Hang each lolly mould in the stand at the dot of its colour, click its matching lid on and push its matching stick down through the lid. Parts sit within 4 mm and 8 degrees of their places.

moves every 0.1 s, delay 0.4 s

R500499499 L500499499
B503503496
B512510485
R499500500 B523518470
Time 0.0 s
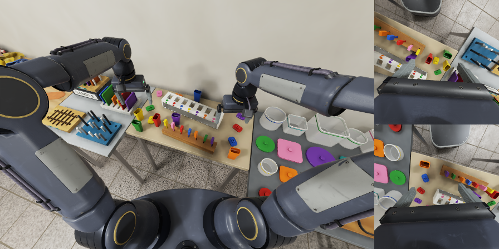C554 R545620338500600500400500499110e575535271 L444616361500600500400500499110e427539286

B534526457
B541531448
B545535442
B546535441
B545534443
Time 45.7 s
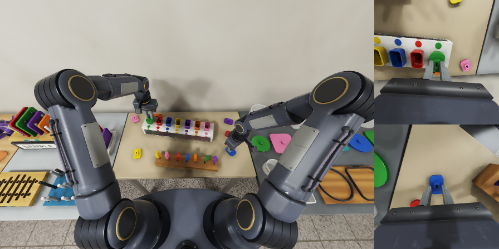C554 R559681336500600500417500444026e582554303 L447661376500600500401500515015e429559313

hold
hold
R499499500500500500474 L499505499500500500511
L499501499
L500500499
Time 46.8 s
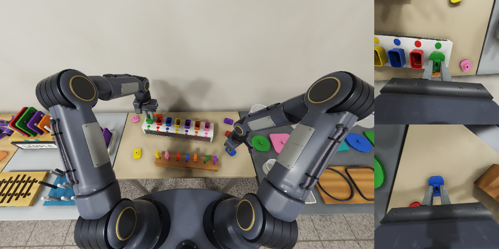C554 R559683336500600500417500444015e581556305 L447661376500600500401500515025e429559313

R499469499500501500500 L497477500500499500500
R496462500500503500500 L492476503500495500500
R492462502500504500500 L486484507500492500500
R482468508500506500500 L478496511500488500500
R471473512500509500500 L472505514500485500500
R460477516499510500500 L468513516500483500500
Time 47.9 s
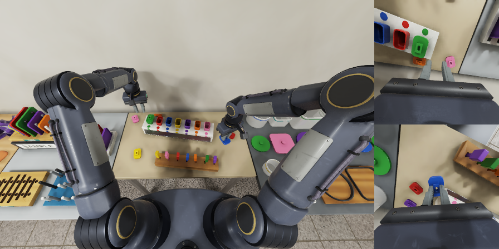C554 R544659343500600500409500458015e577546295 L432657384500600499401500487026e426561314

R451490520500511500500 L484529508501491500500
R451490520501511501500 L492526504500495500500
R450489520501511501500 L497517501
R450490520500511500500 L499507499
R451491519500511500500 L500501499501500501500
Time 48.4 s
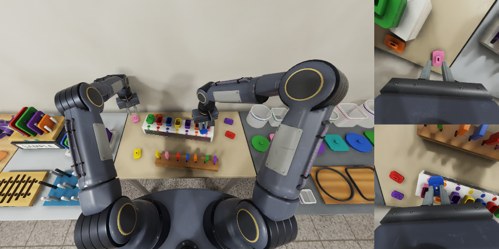C554 R517653354500600500402500478015e562549305 L417672392500600499409500460026e422576322

R451493519501511501500
R455499518501510501500
R463506516501509500500
R475514511500507500500
R486519505500505501500
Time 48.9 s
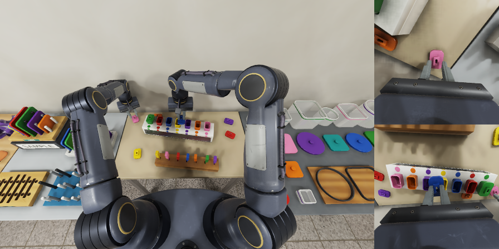C554 R486648366500600500400500502015e538558315 L416679393500600500410500457026e422581325

R495517502501503501500
R499510500
R501505499
hold
hold
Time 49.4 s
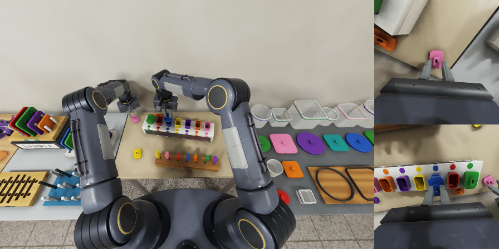C554 R473654372500600500401500513015e526568319 L416679393500600500410499457026e422581325

R501499499
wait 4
R502499499
hold
hold
hold
R503503499500501500500 L501501499
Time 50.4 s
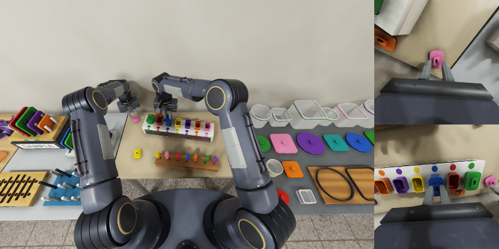C554 R473657372500600500401500514015e525569320 L416679393500600500410499457026e422581325

R504507499 L501503498
R503509499 L501505498
R501509499500500500500 L501505499
R501510499 L501505499
R501510499e501509506 L501506499500500499500
R501509499 L501505499
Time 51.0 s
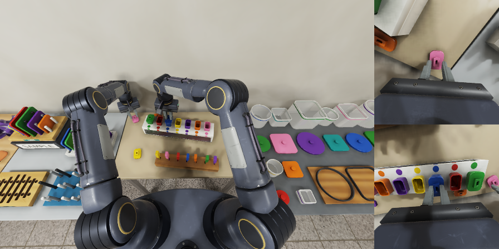C554 R474659372500600500401500514015e526569320 L416680393500600499410499457026e422582325

R502508499500500500511 L501504499500500500474
R502504499
R502500499
hold
L501499499
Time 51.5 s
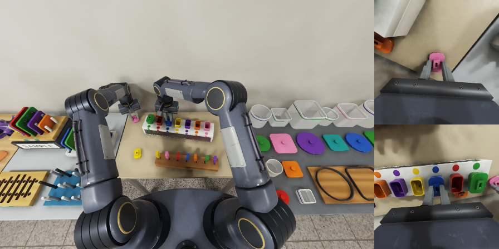C554 R474661373500600501401500515015e526571322 L416683393501600499410500457026e422584326

R501498498
hold
L501499499
hold
hold
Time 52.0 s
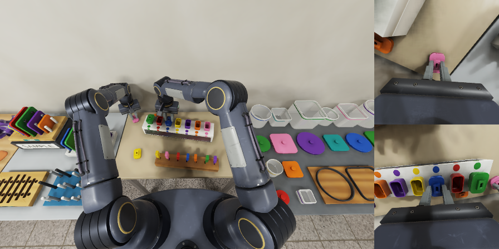C554 R474662372500600500401500515026e526571321 L416683393500600499410500457015e422584326

R501485499 L501483499
R502471499500498500500 L501467499
R508467500500494500500 L501453499
R517474502500490500500 L501449499
R531484505500486500500 L505452499500501500500
R543495507500483500500 L511461496500503500500
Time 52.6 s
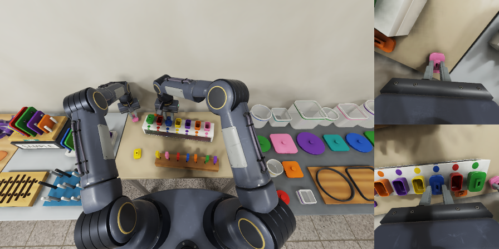C554 R475657372500600500401500514026e527570320 L416679392500600500410500457015e422583325

R548504507500482500500 L524471493500505500500
R549509507500482500500 L536478490500506500500
R550513508500481500500 L547486487500507500500
R550514508500481500500 L552492485500508500500
R549514507500481500500 L554496485500508500500e517488496
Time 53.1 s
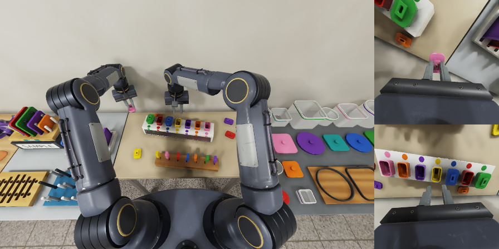C554 R489648375500600500401500490026e537563319 L419655392500600500409500460015e424570319

R549514507500481500500 L555498485500508500500e517492498
R549514508500481500500 L554499484500508500500
R550514508500481500500 L555499484500508500500
R548513507500481500500e530513502 L553499485500507500500
R548514507500481499500 L553500485500508499500
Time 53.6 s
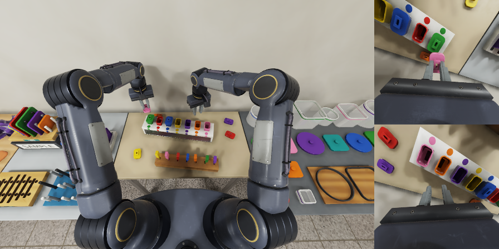C554 R516656379500600500411500455026e555563320 L445650385500600500404500473015e432560314

R549515508500481499500 L554500485500508499500
R548515508500481500500 L553500485500508500500
R547517507501481500500 L553500485500508500500
R543519506501481500500 L554499484500508500500
R530521504500484500500 L553499485500508499500
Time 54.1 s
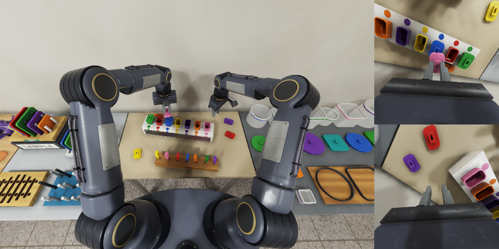C554 R543664384500600499432500426026e571569320 L475650377500600500401500488015e443556313

R518523502500488500500 L553500485500507499500
R507516501 L552500485500507500500
R501507500 L550500485500508500500
L539506488500507499500
L527512491500505499500
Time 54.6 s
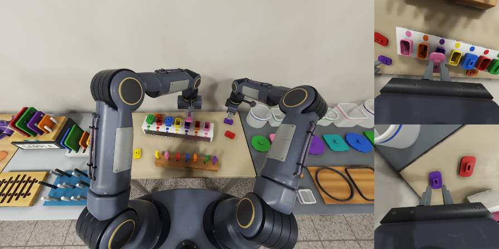C554 R564675387499600499460499408026e583578321 L505651369500600500400500503015e458557313

R499499499 L512511496
L504508498
R499499499500499500500 L499505499
L498502499
hold
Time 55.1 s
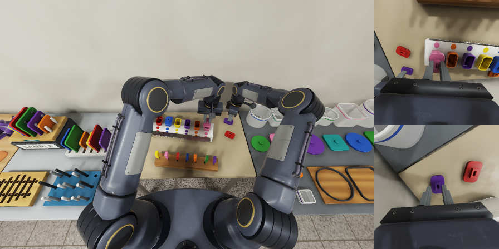C554 R565679388500600499463499407026e583581321 L526654362500600499401500515015e473563314

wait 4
R498498499 L498500499
R497498499
L498499499
hold
hold
R499501498500501499500 L499505499
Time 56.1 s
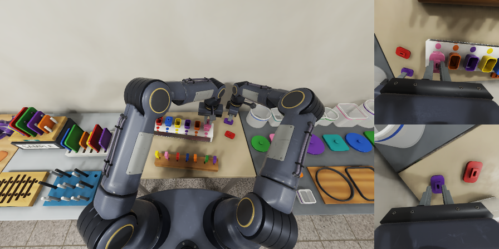C554 R565679388500600499463499407026e583581322 L526656362500600499401501514015e474564314

R498503497 L499510498501500501500
R498505498 L499511499
R499504498501501500500 L500508499
R499504499 L499510499
R499505499 L498514498499500500500
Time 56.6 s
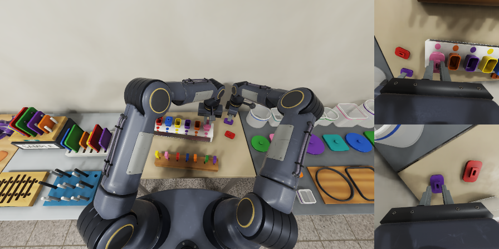C554 R565679387500600499463499407026e583581322 L526658362500600499401500514015e474564314

R499507500 L498515498
R500506500500500500474 L498515498497500501511
R500504500 L498510498
L498506498
L498505498
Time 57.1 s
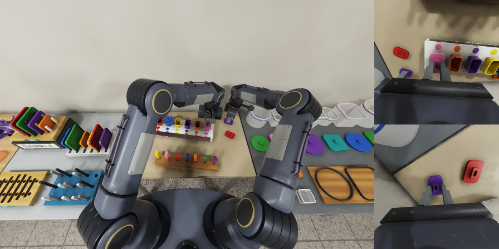C554 R565682387500600500462500408026e583582323 L527660363500600503401500514015e476565315

hold
hold
hold
hold
hold
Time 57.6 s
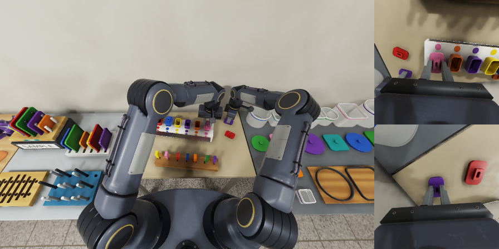C554 R565684387500600500462500408015e583583323 L526660363500600501401499514024e476565315

L498511498
L498516498
L498517498
hold
hold
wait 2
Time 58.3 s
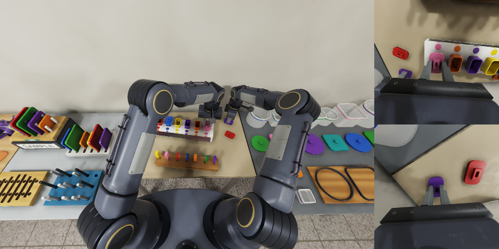C554 R565684387500600500462500408015e583583324 L527661364500600501401500514024e476566316

L499506496
L499500496
L499499496
hold
R499498499
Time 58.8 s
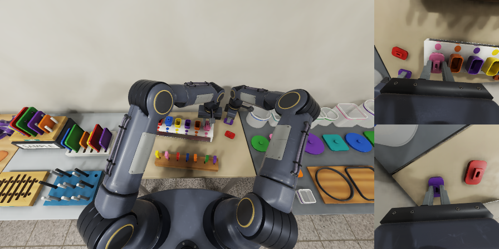C554 R565684387500600500462500408015e583583323 L527661364500600501401500514025e476566316

hold
R499496499 L499497499
R499484499 L498487499
R499470499 L496475500501500499510
R497465498500504500500 L489474504
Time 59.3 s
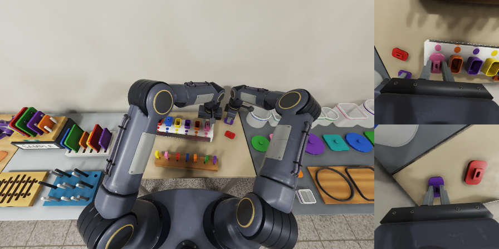C554 R564684387500600500462500408015e583583323 L526661362499600500401499514026e476566315

R493466497500509500500e498484493 L480479508
R485468495500514499500e494483493 L468488514500499500500e478496504
R476471492500518500500 L459497518501498500500e474499507
R468475490500519500500 L453505520
R466480488499519500500 L454509520501499500500
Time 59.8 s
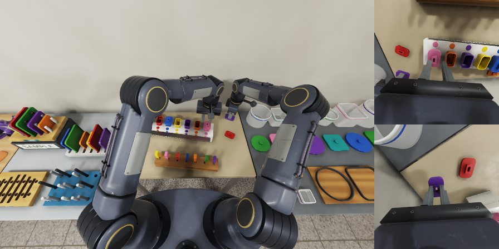C554 R564671387500600500458500409015e583577320 L523652364500600501401500514026e473562313

R465485488499519500500 L454512520501498500500
R463487488500519500500 L452513521501498500500
R463488488501519500500 L452513521502499500500
R463489487500519500500 L454512520502499500500
R463490487500519501500 L454512520501498500500
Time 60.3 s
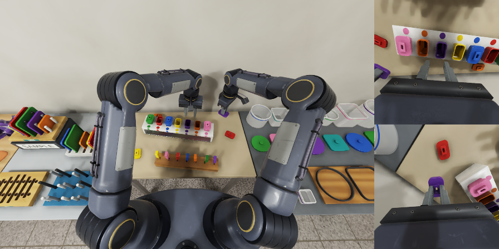C554 R549658382501600500430500429015e577566316 L501653374500600502401500512036e460560316

R463490488500519501500 L454513520501498500500
R463490488500519500500 L454514520
R462490487500519500500 L455516520502499499500
R462492487500519500500 L459521518502498499500
R463494487500519500500 L464525516
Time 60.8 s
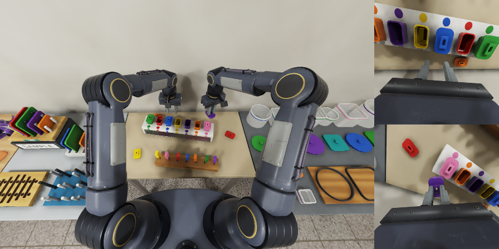C554 R529652376500600500409500458015e566559315 L475661387500600504400500508036e447565320

R465500488500519500500 L476527510
R468507489500517501500 L488524505
R478513492500514501500 L496516501
R488516495500512500500e490509508 L499507500
R496514498500507500500 L501502499
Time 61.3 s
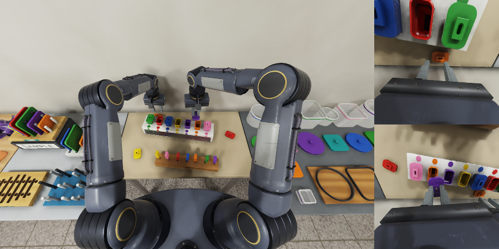C554 R508648370501600500400501494015e553555313 L453672397501600505400501506036e437575326

R500510499
R501506499
hold
hold
hold
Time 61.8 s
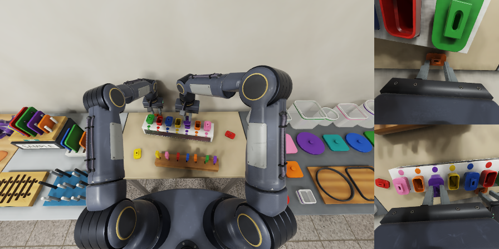C554 R500655367501600500401501515015e545558316 L451679398501600506400501506036e436581328

hold
hold
R501500499
R502500499 L502499499
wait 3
R501503500 L500501499500499500500
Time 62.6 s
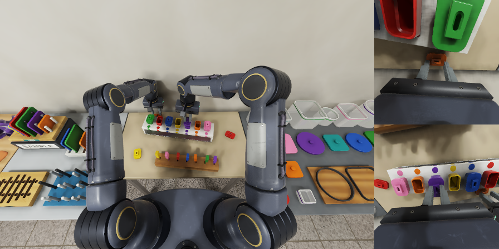C554 R500657367501600500401501515015e545558316 L451679398501600506400501506036e436581328

R501507501 L501503499500498501500
R501510501 L501505498
R501510500 L501505498
R501512499 L500505499500499500500
R500514499 L500505499
R500513498 L500505499
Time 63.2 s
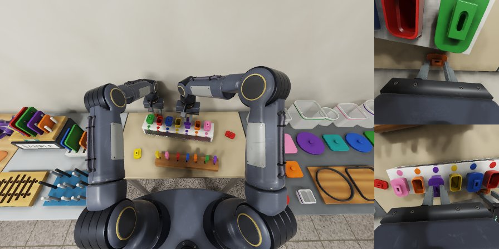C554 R500658367501600500401501515015e545559317 L452680398501600506400500505036e437581328

R501512498499500501511 L500505500500500500464
R501506498
R501500498
R500499498500500500500
hold
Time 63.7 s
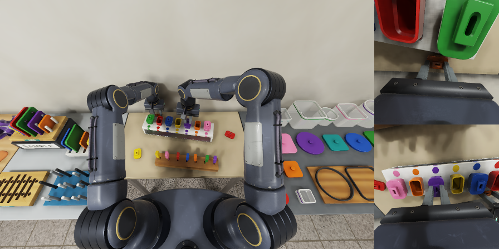C554 R500662369501600501401501515015e544561319 L452683398500600506400500504036e437583330

hold
hold
R501499499
hold
hold
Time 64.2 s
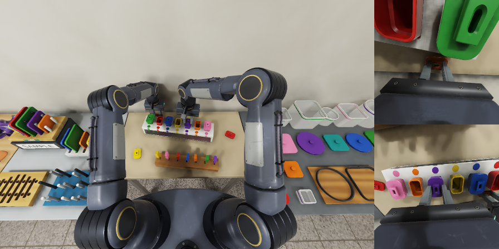C554 R500662368500600500401500515026e545561318 L452683398500600506400500504025e437583329

hold
R501489499500498500500 L501485499
R504480499500496500500 L501470499
R515481497500491500500 L501461498500499500500
R527488497500485500500 L501460498500497500500
R534495497500483500500 L505465497500492500500
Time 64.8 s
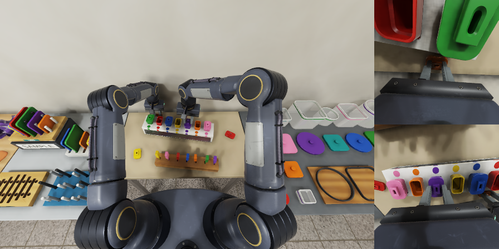C554 R501661367500600500401500514026e545560318 L452683397500600505400500504025e437583329

R538499496500482500500 L510470494500487500500
R538501496500482500500 L518476490499484500500
R538501496500482500500 L523480487499482500500
R538502496500482500500 L527485485500482500500
R537502496500482500500 L528488485500482500500e514489494
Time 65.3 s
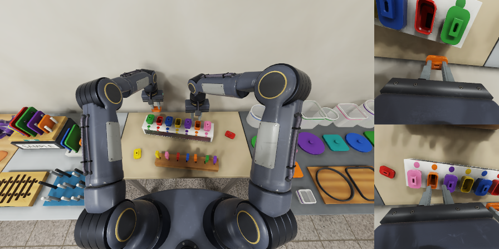C554 R513654367500600500400500491026e554556314 L453663397500600506400500495025e437572324

R537501496500482500500 L529491484499482500500
R537502497500482499500 L529493484499482500500
R537503496500482499500 L529494484500482500500
R537503496500482500500e525504492 L530495484500482500500
R535505496500482500500 L529495484500483500500
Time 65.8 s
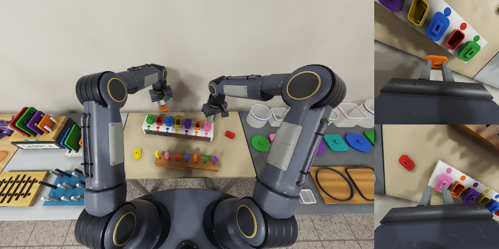C554 R533656365500600500410499457026e568555310 L467655390498600505408500462025e445564319

R535510496500482500500 L530495483500482500500
R531515497501482500500 L530495483500482500500
R525520498501483500500 L529495484500482500500
R515525498500487499500 L529496484500482500500
R506527498500492499500 L529496484500482500500
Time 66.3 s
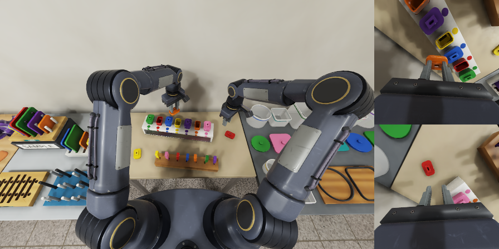C554 R554658363500600499430499429026e581556305 L483652381497600503426500433025e455559316

R501528499500496500500 L528496484500482500500
R499527499 L529496483501482500500
R499518499 L529500484501482501500
R499508499 L527504485500483500500
L519510489500485500500
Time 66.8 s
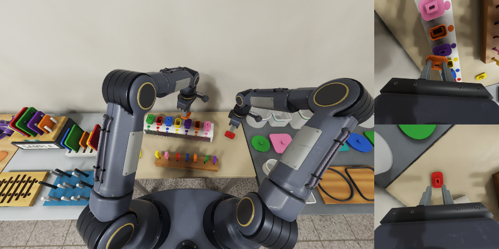C554 R563671362500600500449500414026e587561306 L499650373495600502453499412025e466556311

L510514493501488500500
L504513496501494500500
R499499499 L501508498
L499505499
hold
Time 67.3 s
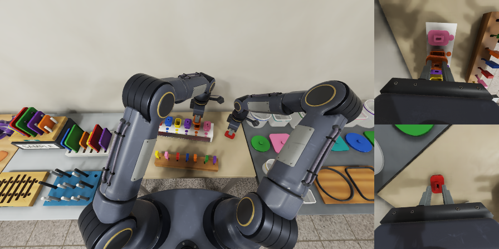C554 R563679362500600500449500414026e587566310 L513653366494600501482500402025e477557307

hold
hold
hold
hold
hold
